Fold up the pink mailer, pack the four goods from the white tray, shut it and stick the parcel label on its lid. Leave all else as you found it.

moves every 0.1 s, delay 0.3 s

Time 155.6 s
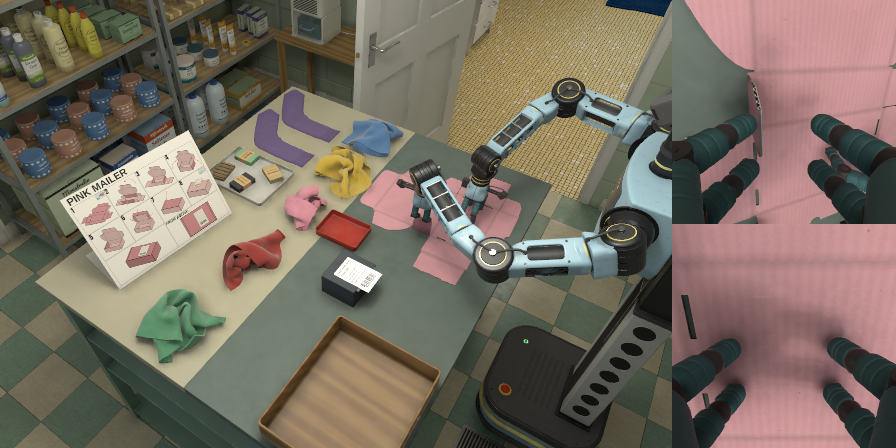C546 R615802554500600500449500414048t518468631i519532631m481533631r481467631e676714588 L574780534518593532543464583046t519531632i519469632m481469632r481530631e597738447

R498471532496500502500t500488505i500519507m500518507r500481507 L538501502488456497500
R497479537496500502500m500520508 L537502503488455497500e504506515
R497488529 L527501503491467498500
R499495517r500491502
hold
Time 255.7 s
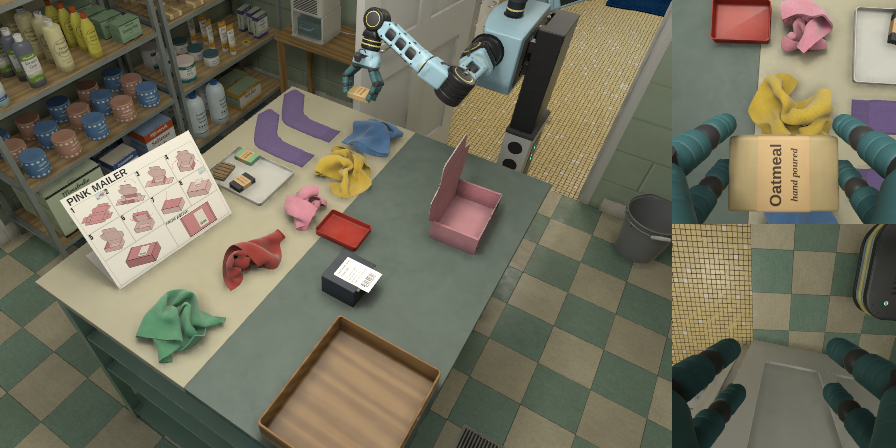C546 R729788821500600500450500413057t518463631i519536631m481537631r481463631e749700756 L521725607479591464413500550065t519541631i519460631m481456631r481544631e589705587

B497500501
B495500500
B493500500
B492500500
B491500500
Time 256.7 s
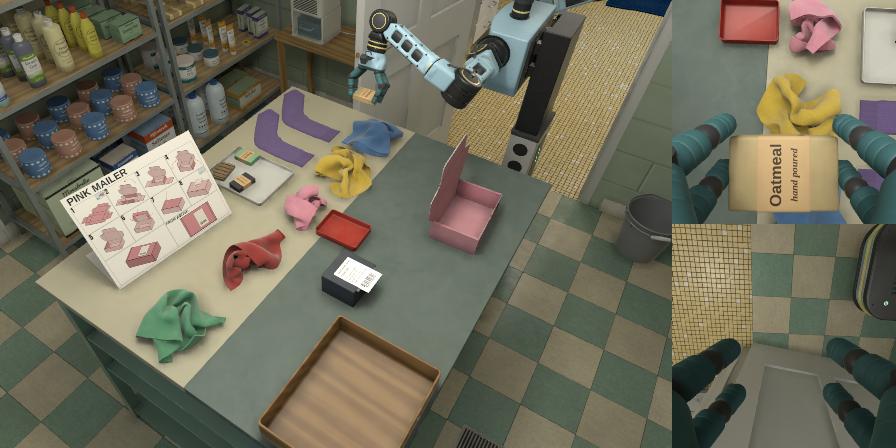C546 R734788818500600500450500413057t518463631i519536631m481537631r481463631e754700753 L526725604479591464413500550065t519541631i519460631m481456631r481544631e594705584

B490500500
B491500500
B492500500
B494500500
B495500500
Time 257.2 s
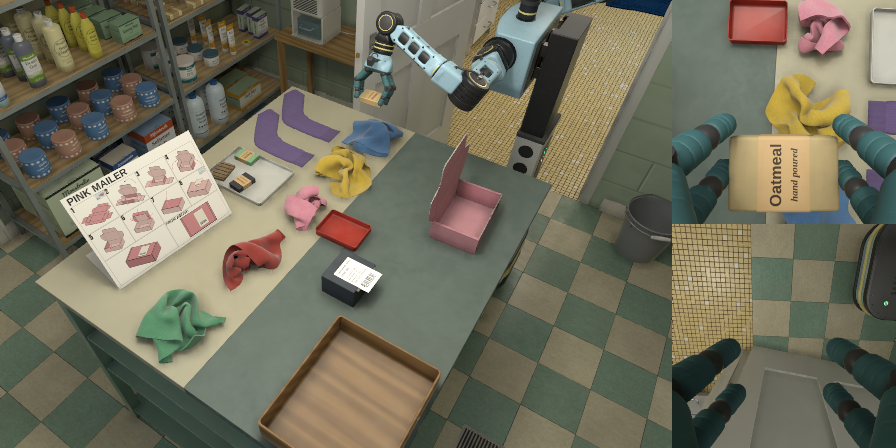C546 R739788815500600500450500413057t518463631i519536631m481537631r481463631e759700750 L530725601479591464413500550065t519541631i519460631m481456631r481544631e599705581

B497500500
hold
B499500500
B498500501
B496500501
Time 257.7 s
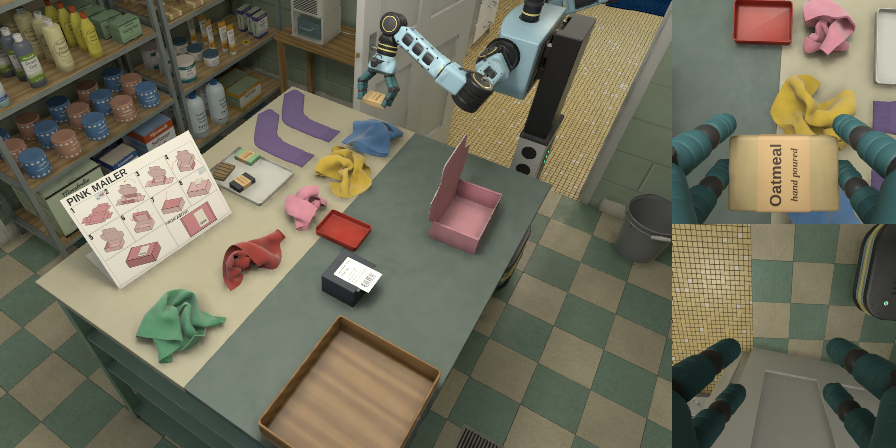C546 R741788814500600500450500413057t518463631i519536631m481537631r481463631e761700749 L532725600479591464413500550065t519541631i519460631m481456631r481544631e601705579

B495500500
B493500499
B492500500
B491500500
B491500500
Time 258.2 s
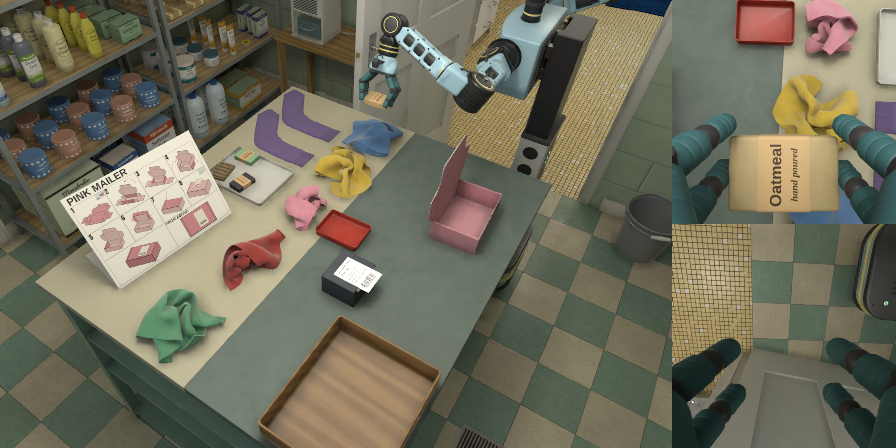C546 R742788813500600500450500413057t518463631i519536631m481537631r481463631e763700747 L534725599479591464413500550065t519541631i519460631m481456631r481544631e602705578

B490500500
B489500500
B489500500
B490500500
B491500500
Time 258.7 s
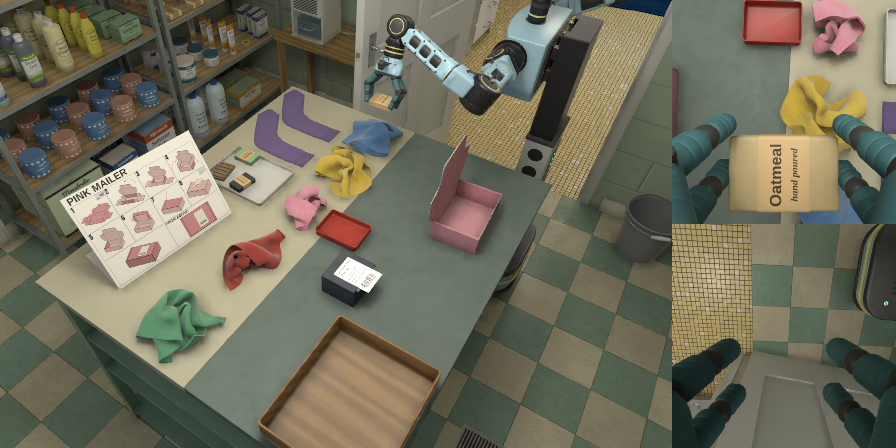C546 R746788810500600500450500413057t518463631i519536631m481537631r481463631e767700745 L538725596479591464413500550065t519541631i519460631m481456631r481544631e607705576

B491500500
B492500500
B494500500
B495500500
hold
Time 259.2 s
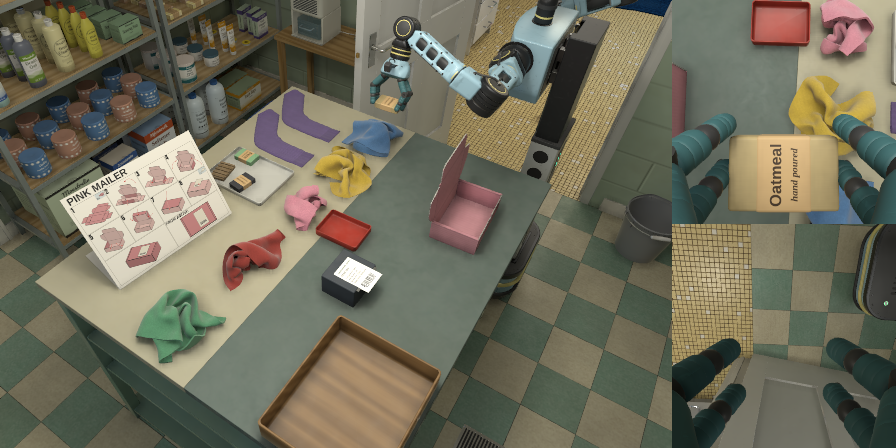C546 R750788808500600500450500413057t518463631i519536631m481537631r481463631e771700742 L542725593479591464413500550065t519541631i519460631m481456631r481544631e611705573

hold
B499500500
B498500500
B496500500
B495500500
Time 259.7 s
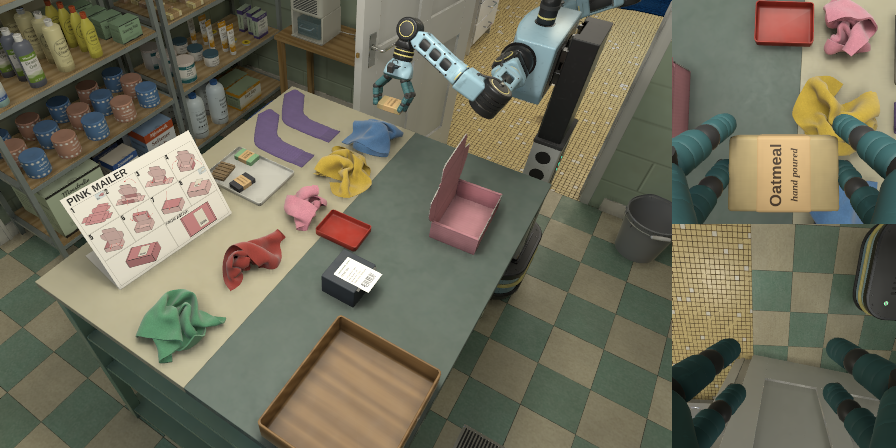C546 R752788807500600500450500413057t518463631i519536631m481537631r481463631e772700741 L543725592479591464413500550065t519541631i519460631m481456631r481544631e612705572

B493500501
B492500501
B491500500
B490500500
B489500500
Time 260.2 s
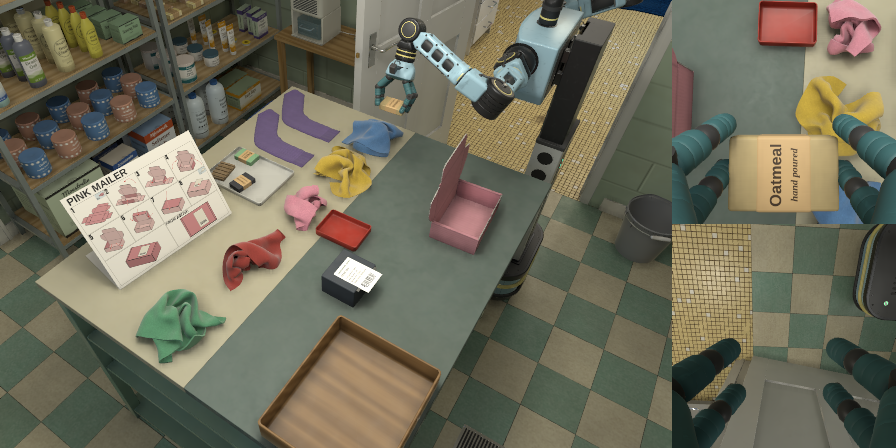C546 R754788806500600500450500413057t518463631i519536631m481537631r481463631e774700740 L546725591479591464413500550065t519541631i519460631m481456631r481544631e615705570

B489500500
B490500500
B490500500
B490500500
B491500500
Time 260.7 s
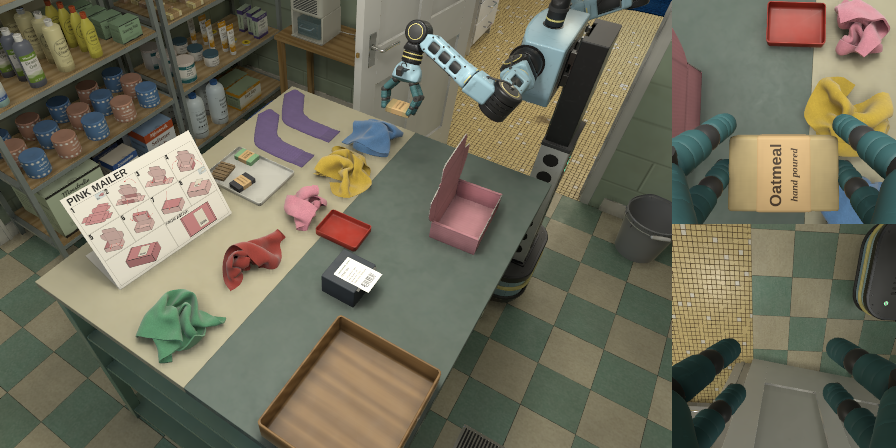C546 R759788802500600500450500413057t518463631i519536631m481537631r481463631e779700737 L551725588479591464413500550065t519541631i519460631m481456631r481544631e619705568

B493500500
B494500500
B495500500
hold
hold
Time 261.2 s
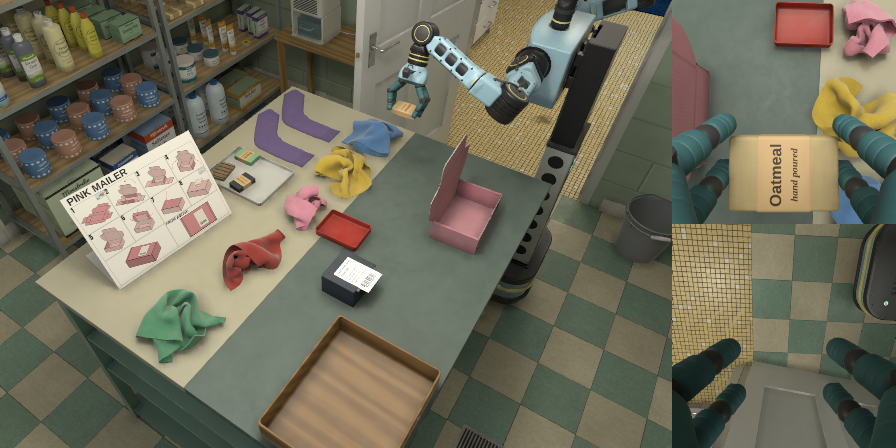C546 R762788800500600500450500413057t518463631i519536631m481537631r481463631e783700735 L554725585479591464413500550065t519541631i519460631m481456631r481544631e623705565

B499500500
B497500500
B496500500
B495500500
B493500500
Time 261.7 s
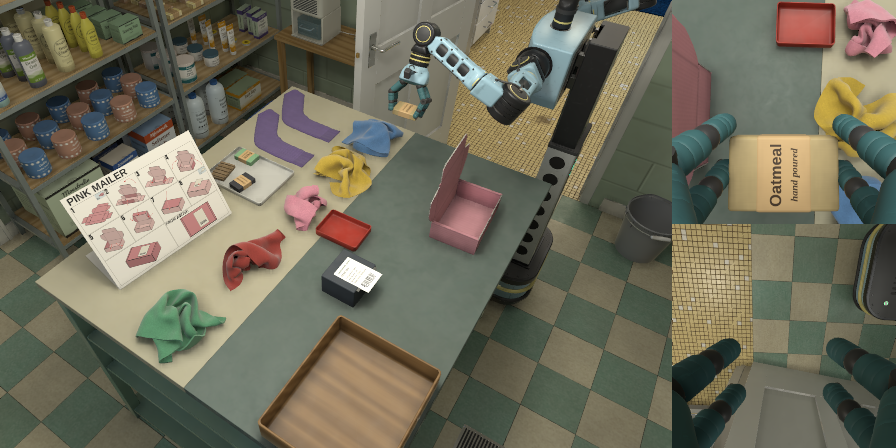C546 R763788800500600500450500413057t518463631i519536631m481537631r481463631e784700734 L555725585479591464413500550065t519541631i519460631m481456631r481544631e624705565

B491500500
B490500500
B490500500
B490500500
B490500500
